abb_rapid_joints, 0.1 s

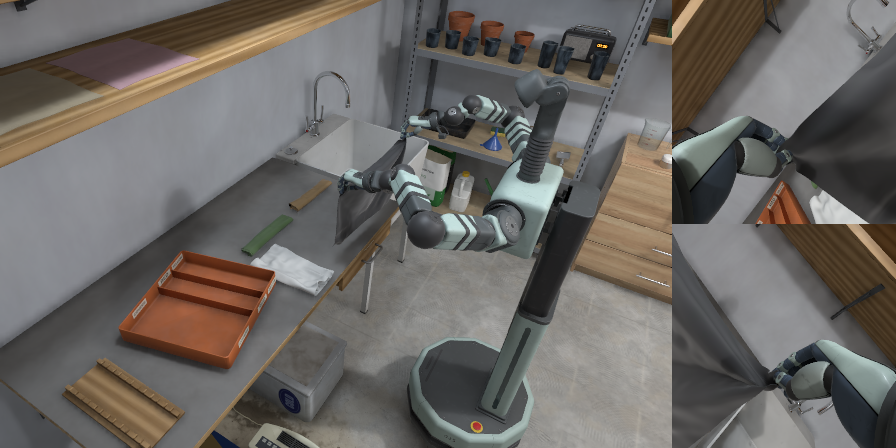R joints 102 67 106 123 60 24 -54, 542 -217 1181, 45 12 -88, 85 22 47, 0, tips 15 45 100, 18 49 106, 5 42 104, -10 40 103. L joints 134 59 64 122 49 26 -42, 555 215 1178, 46 -6 -89, -88 14 -46, 0, tips 12 -44 100, 18 -47 105, 4 -47 104, -11 -43 102. Torso joints 783. Base. Camera -37 1333 2039, 38 -68 -62, -86 -51 3
T_ROB_R: MoveAbsJ [101.8,66.6,106.1,122.6,59.8,24.0,-54.4], vmax, fine, tool0;
T_ROB_R: g_MoveTo 0.0;
T_ROB_R: Set_thumb [14.9,44.8,100.0];
T_ROB_R: Set_index [18.0,49.2,106.1];
T_ROB_R: Set_middle [5.1,42.2,104.1];
T_ROB_R: Set_ring [-10.1,40.2,102.6];
T_ROB_L: MoveAbsJ [134.3,59.2,64.1,121.9,49.1,25.7,-42.2], vmax, fine, tool0;
T_ROB_L: g_MoveTo 0.0;
T_ROB_L: Set_thumb [12.2,-44.1,99.9];
T_ROB_L: Set_index [18.2,-46.8,105.2];
T_ROB_L: Set_middle [4.2,-46.9,103.8];
T_ROB_L: Set_ring [-11.0,-42.8,102.2];
Set_torso [782.7];
Set_base [0.0,0.0,0.0];

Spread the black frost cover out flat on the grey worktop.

T_ROB_R: MoveAbsJ [103.5,64.5,104.8,123.2,66.3,23.9,-48.0], vmax, fine, tool0;
T_ROB_R: Set_thumb [17.4,66.3,85.2];
T_ROB_R: Set_index [16.5,25.8,94.6];
T_ROB_R: Set_middle [4.5,34.8,99.8];
T_ROB_L: MoveAbsJ [135.0,58.5,63.4,122.3,52.7,23.3,-39.0], vmax, fine, tool0;
T_ROB_L: Set_thumb [17.7,-66.2,85.1];
T_ROB_L: Set_index [15.8,-26.2,95.0];
T_ROB_L: Set_middle [4.2,-39.0,99.9];
T_ROB_L: Set_ring [-10.5,-43.2,102.2];
Set_base [0.0,-0.1,0.0];
